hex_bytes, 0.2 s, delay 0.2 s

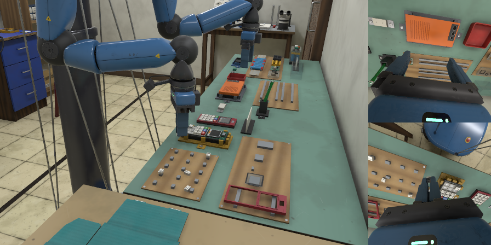R 0 390 785, 0 100 -1, -20 1 98, 8. L 257 303 1243, 0 100 0, 36 0 93, 94. Base. Camera 440, 1 42 91, 100 -2 0

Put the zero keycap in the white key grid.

7F9879801807800CF7FFF800800800800800800000800800800
